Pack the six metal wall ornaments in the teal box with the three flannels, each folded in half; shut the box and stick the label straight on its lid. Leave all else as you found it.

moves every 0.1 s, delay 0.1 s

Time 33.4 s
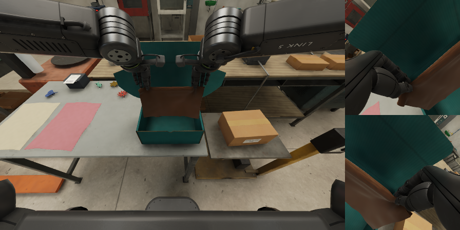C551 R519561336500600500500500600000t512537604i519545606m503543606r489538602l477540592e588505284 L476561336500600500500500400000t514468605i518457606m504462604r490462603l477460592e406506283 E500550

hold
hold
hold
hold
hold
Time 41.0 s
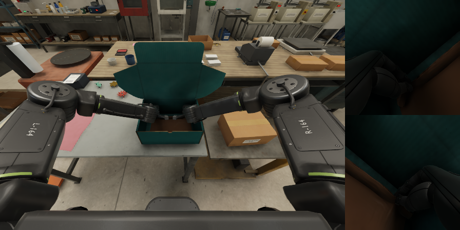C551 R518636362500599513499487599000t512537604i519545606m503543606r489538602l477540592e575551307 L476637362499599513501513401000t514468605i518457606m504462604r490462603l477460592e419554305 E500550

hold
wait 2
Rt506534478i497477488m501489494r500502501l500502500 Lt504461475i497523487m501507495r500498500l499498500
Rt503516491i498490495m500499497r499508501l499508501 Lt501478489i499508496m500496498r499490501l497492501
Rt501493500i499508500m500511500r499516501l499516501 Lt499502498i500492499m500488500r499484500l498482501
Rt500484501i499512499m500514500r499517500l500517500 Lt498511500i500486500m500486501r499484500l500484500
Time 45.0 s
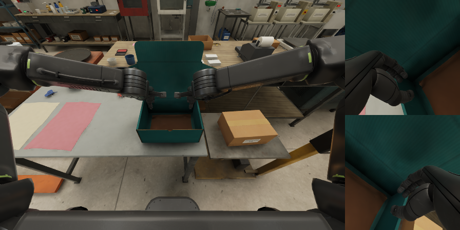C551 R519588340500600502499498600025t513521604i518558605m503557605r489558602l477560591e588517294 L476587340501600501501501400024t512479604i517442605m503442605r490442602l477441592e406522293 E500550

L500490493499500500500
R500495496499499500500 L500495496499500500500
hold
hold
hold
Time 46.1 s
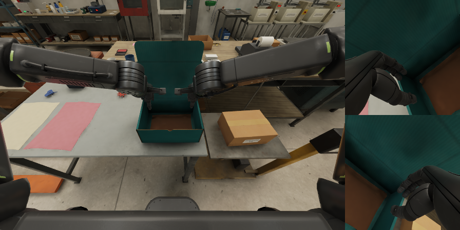C551 R519584338500600500499500600025t513521604i518558605m503557605r489558602l477560591e588515292 L476584338500600500501500400057t512495606i519423607m504428607r490459589l480453587e406520292 E500550

Lr501507469l502515466
Lr500501482l501505477
Ll500498492
Lr500500497l501500498
R503499498 L498500499l501500498
R506499497 L494500498500501500500l500500498
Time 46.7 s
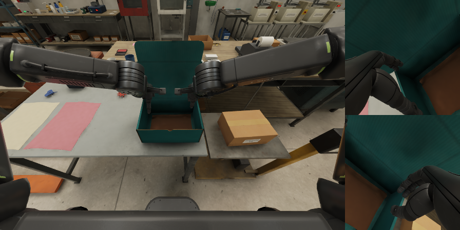C551 R519584338500600500499500600025t513521604i518558605m503557605r489558602l477560591e588515292 L476584338500600500501500400081t512510603i520411604m505411605r491466556l482467553e406520292 E500550

R514498495 L487499497
R522497492 L478499496500502500500e480503486
R531495489 L468499495500503500500l500500499e472505479
R539494487500501500500 L460500494
R545493485 L454500494500504500500
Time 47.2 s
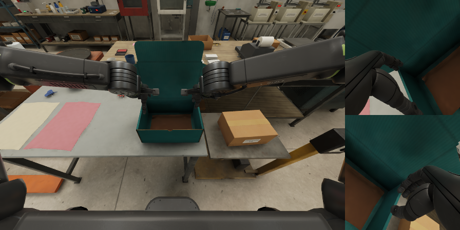C551 R526583336500600500499500600025t513521604i518558605m503557605r489558602l477560591e597516287 L469584337501600500499500400081t512511603i520411604m505411605r492466556l482467550e397522286 E500550

R548493484 L451500493500504501500
R549493484 L451499494500504501500
R549493484e539516458 L450500493500504501500
R549494484 L451501493500504500500
R548494484 L451502492500504500500
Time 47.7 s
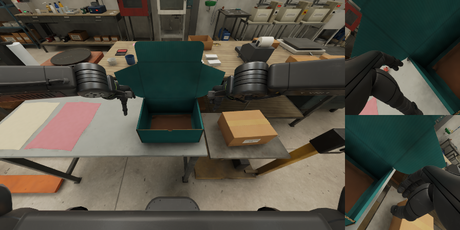C551 R543581331499600501499499600025t513521604i518558605m503557605r489558602l477560591e611521275 L452584335500600500494500400081t512511603i520411604m505411605r492466556l482467550e385528274 E500550

R547495483 L452505490500504500500
R547497482 L453509489500504501500
R547498481 L453513487500504501500
R548499481 L454516486500505501500
R548500480 L454518484500505500500
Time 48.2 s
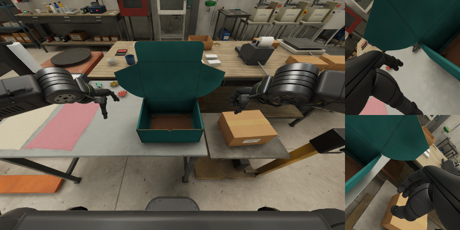C551 R561579325499600501499499600025t513521604i518558605m503557605r489558602l477560591e624533257 L433587332500600500488500401081t512511603i520411604m505411605r492466556l482467550e374539257 E500550

R547500480 L455518484500505500500
R547500480 L454518484500504500500
R547500480e504542457 L454518484500504501500
R545500481e501534458 L456518485500504501500
R542500482e498525463 L460517486500504501500
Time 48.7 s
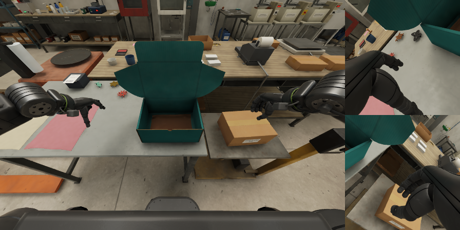C551 R579579318499600501499499600025t513521604i518558605m503557605r489558602l477560591e629552239 L416594327501600500482500402081t512511603i520411604m505411605r492466556l482467550e370551240 E500550

R536500485e497517470 L467513488500504500500
R527499489e498510477 L475510490
R518500493 L484506494
hold
L496501498
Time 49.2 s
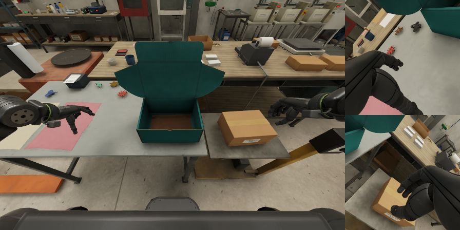C551 R593580313500600500499500600025t513521604i518558605m503557605r489558602l477560591e628559227 L403599323500600500477500403081t512511603i520411604m505411605r492466556l482467550e371558230 E500550

hold
hold
R500499498
hold
B501502498
B502510491
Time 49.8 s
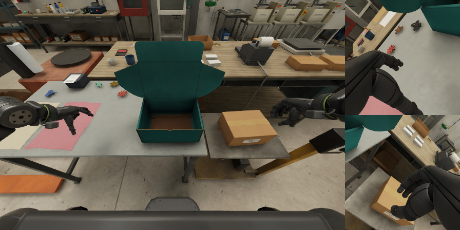C551 R594580313500600500499500600025t513521604i518558605m503557605r489558602l477560591e628559226 L402599322500600500477500403081t512511603i520411604m505411605r492466556l482467550e370558230 E500550

B505520481
B508531470
B512541461
B515550452
B517557445
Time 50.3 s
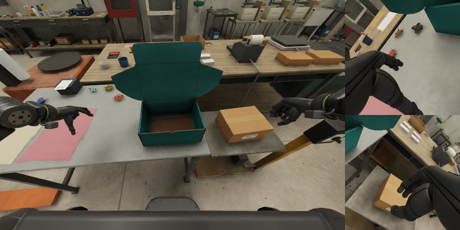C551 R593579313500600500499500600025t513521604i518558605m503557605r489558602l477560591e628559227 L402599322500600500478500403081t512511603i520411604m505411605r492466556l482467550e370558230 E500550

B518562440
B520565437
B521567435
B521567436
B519565438
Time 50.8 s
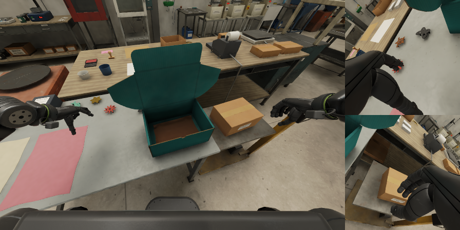C551 R594579313500600500499500600025t513521604i518558605m503557605r489558602l477560591e632559229 L402599322500600500477500403081t512511603i520411604m505411605r492466556l482467550e374558226 E500550

B518561441
B517555446
B514548454
B511539462
B508529471
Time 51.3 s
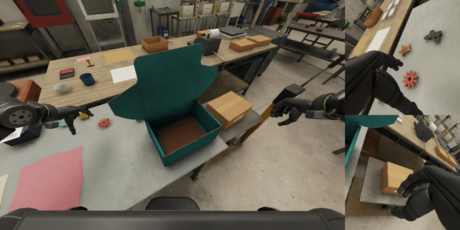C551 R594579313500600500499500600025t513521604i518558605m503557605r489558602l477560591e629559226 L403600322501600500477500403081t512511603i520411604m505411605r492466556l482467550e372558229 E500550

B505519482
B502508492
hold
hold
hold
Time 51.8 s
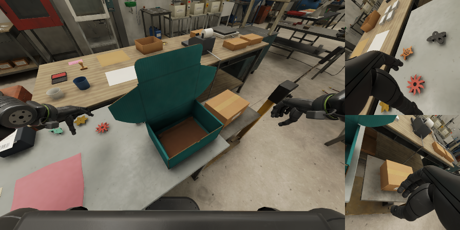C551 R594580313500600500499500600025t513521604i518558605m503557605r489558602l477560591e628559226 L402599322500600500477500403081t512511603i520411604m505411605r492466556l482467550e370558230 E500550

hold
R498499500
hold
hold
hold
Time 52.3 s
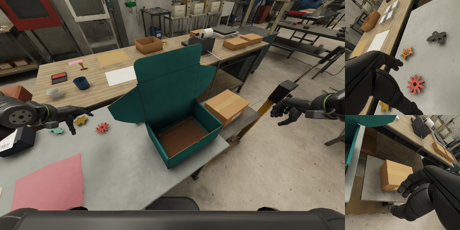C551 R594579313500600500499500600025t513521604i518558605m503557605r489558602l477560591e628559226 L402599322500600500477500403081t512511603i520411604m505411605r492466556l482467550e371558230 E500550

E502500
E518498
E547496
E576494
E591493
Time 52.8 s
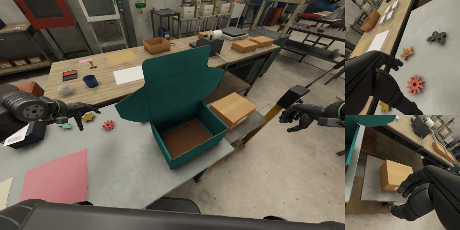C550 R601580303500600500509500600025t513521604i518558605m503557605r489558602l477560591e627559214 L412600331500600500468500405081t512511603i520411604m505411605r492466556l482467550e371558242 E506550

E583493
E555495
hold
hold
hold
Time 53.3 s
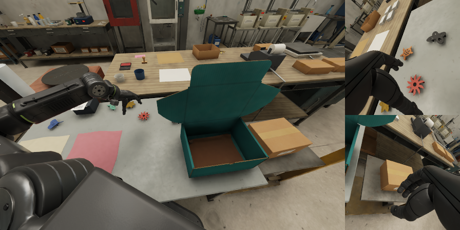C549 R620580266500600500541500591025t513521604i518558605m503557605r489558602l477560591e615560172 L450600354500600500439500421081t512511603i520411604m505411605r492466556l482467550e382559283 E525548

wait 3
L500502501500499500500
L500506504500498500500
L501513509500495500500
L502520514500493500500
L503526519500491500500
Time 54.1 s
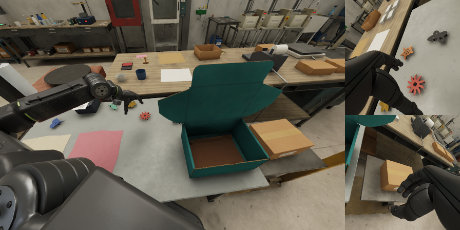C549 R620580265500600500541500591025t513521604i518558605m503557605r489558602l477560591e615560172 L450602355500600500440500420081t512511603i520411604m505411605r492466556l482467550e383558285 E525548

L504531523500489500500
L504534524500488500500
L505535525501488500500
Re499500500 L505535526501488500500e518492531
L505535525501488500500
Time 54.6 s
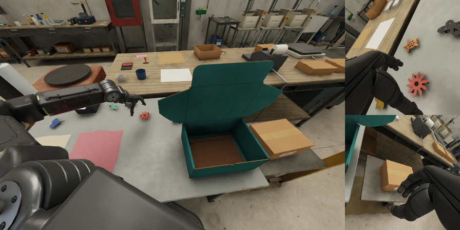C549 R620580265500600500541500591025t513521604i518558605m503557605r489558602l477560591e615560172 L452615365500600499453499412081t512511603i520411604m505411605r492466556l482467550e388552296 E525548

L504534523501489500500
L504532519501491500500
L503529515501493500500
L502526510
L501524506
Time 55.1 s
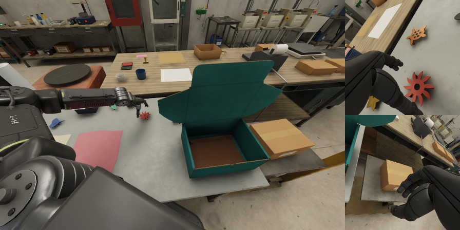C549 R620580265500600500541500591025t513521604i518558605m503557605r489558602l477560591e615560172 L453626373500600500464500407081t512511603i520411604m505411605r492466556l482467550e394552304 E525548

L501521503
L500520501
L500517500500500500500
L500515499
L500512499
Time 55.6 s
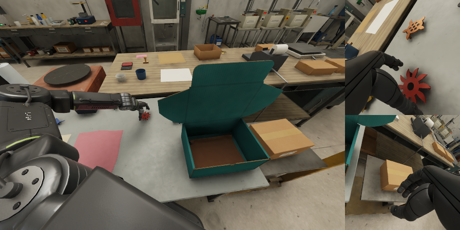C549 R620580265500600500541500591025t513521604i518558605m503557605r489558602l477560591e615560172 L454635375500600500466500406081t512511603i520411604m505411605r492466556l482467550e398553309 E525548

L500509499
L499506499
hold
hold
hold
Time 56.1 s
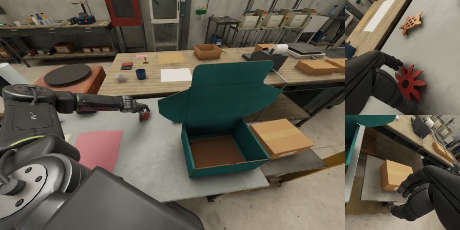C549 R620580265500600500541500591025t513521604i518558605m503557605r489558602l477560591e615560172 L454639375500600500466500406081t512511603i520411604m505411605r492466556l482467550e399555310 E525548

L500500499
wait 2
Lt500497501i500503501m500503500
Lt500495501i500505501m500505500
Li500506501
Lt500495501i500505500m500505500
Lt500494500i500505500m500504500
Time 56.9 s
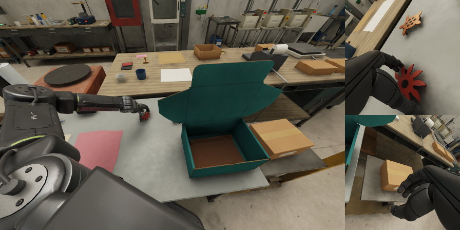C549 R620580265500600500541500591025t513521604i518558605m503557605r489558602l477560591e615560172 L454639375500600500466500406077t512506604i520417605m505415605r492466556l482467550e399555310 E525548

Li500505500m500505500
Lt500501500i500499500m500505500
Lt500496501i500502501m500501500
Lt501488502i499506501m500502500r500500498l500500499
Lt501479501i499510501m500505500l501500498
Lt501479501i499511501m500508500r500500497
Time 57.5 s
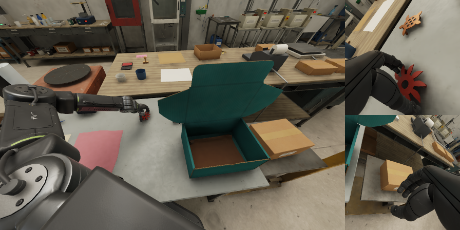C549 R620580265500600500541500591025t513521604i518558605m503557605r489558602l477560591e615560172 L454639375500600500466500406072t512504605i520419606m505419605r492466555l482467550e399555310 E525548

Lm500508500l501499498
Li499512501m500508500r500500498l501500498
Lm500507500r500500498
Lr500500498l500500498
hold
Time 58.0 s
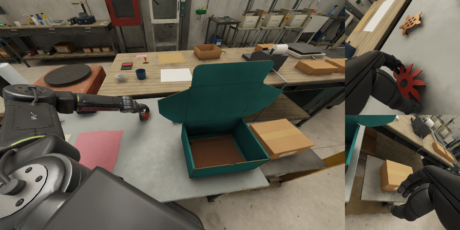C549 R620580265500600500541500591025t513521604i518558605m503557605r489558602l477560591e615560172 L454639375500600500466500406068t512501605i520419605m505423606r492466552l483467547e399555310 E525548

Li500512501m500503499r500500498l500500498
hold
L499498499m500503500r500499498l500499498
L499496499
L500493499
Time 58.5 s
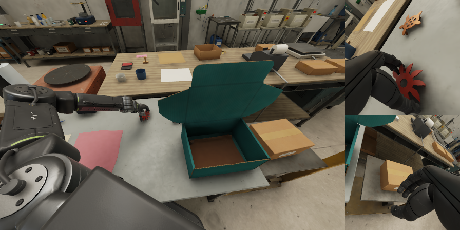C549 R620580265500600500541500591025t513521604i518558605m503557605r489558602l477560591e615560172 L454639375500600500466500406067t512501605i520419605m505423605r492466549l482467544e399555310 E525548

L500490499
L500487499m500502500r500499499l500499499
L500485499
L500484499
L500484499
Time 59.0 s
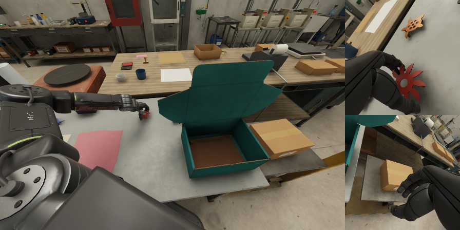C549 R620580265500600500541500591025t513521604i518558605m503557605r489558602l477560591e615560172 L454636375500600500466500406067t512501605i521419605m505424605r492465548l482465543e398554308 E525548

L499485500r499499499
L500486499
L500488500
L500491499
hold
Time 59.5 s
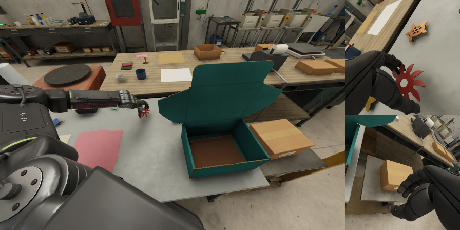C549 R620580265500600500541500591025t513521604i518558605m503557605r489558602l477560591e615560172 L454630375500600500466500406067t512501605i521419605m505424605r491464547l482465543e396553307 E525548

hold
hold
hold
L499497497
L498494493
L496489487500499500500
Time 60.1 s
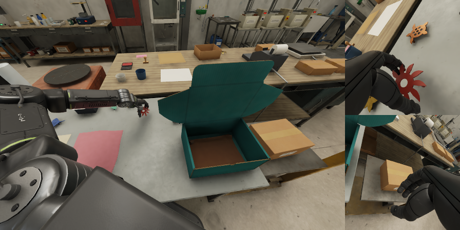C549 R620580265500600500541500591025t513521604i518558605m503557605r489558602l477560591e615560172 L454629374500600500466500406067t512501605i521419605m505424605r491464547l482465542e395552306 E525548

L495484481t503482500i498512501
L493480476500498500500
L491476472500498500500
L490474469500498500500
L490473467500498500500
